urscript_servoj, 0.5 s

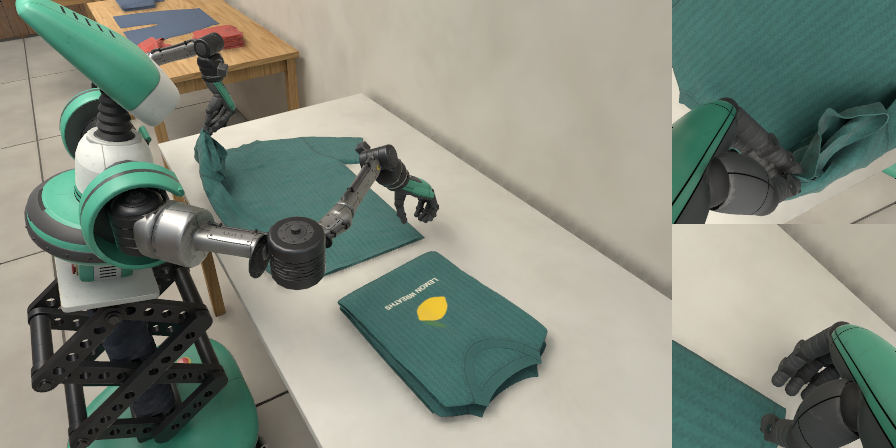R joints 100 49 -86 89 62 -64 46, 670 -225 52, 0 -1 -100, 100 -1 0, 25, tips 15 27 125, 21 67 126, 4 67 126, -13 68 121, -27 70 109. L joints 119 80 -82 127 108 -108 51, 336 269 162, -64 0 -77, -77 -1 64, 0, tips 14 -40 125, 21 -51 126, 4 -51 126, -13 -47 122, -28 -49 109. Torso joints 148. Base. Camera 61 -1044 793, 35 72 -60, 88 -47 -4
servoj([1.7538, 0.8630, -1.4923, 1.5532, 1.0748, -1.1138, 0.7955]) # right
rq_move(188) # right
set_thumb([0.015, 0.027, 0.125]) # right
set_index([0.021, 0.067, 0.126]) # right
set_middle([0.004, 0.067, 0.126]) # right
set_ring([-0.013, 0.068, 0.121]) # right
set_little([-0.027, 0.070, 0.109]) # right
servoj([2.0811, 1.3980, -1.4258, 2.2228, 1.8924, -1.8891, 0.8841]) # left
rq_move(255) # left
set_thumb([0.014, -0.040, 0.125]) # left
set_index([0.021, -0.051, 0.126]) # left
set_middle([0.004, -0.051, 0.126]) # left
set_ring([-0.013, -0.047, 0.122]) # left
set_little([-0.028, -0.049, 0.109]) # left
set_torso([0.148])
set_base([0.000, 0.000, 0.0000])

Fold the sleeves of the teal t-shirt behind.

servoj([1.7582, 0.8648, -1.4899, 1.5565, 1.0765, -1.1172, 0.7952]) # right
rq_move(187) # right
servoj([2.0587, 1.2632, -1.5171, 2.0418, 1.7956, -1.8277, 0.8117]) # left
set_thumb([0.019, -0.077, 0.105]) # left
set_index([0.019, -0.029, 0.116]) # left
set_middle([0.005, -0.041, 0.120]) # left
set_little([-0.027, -0.049, 0.109]) # left
set_torso([0.147])
set_base([0.000, 0.000, -0.0001])
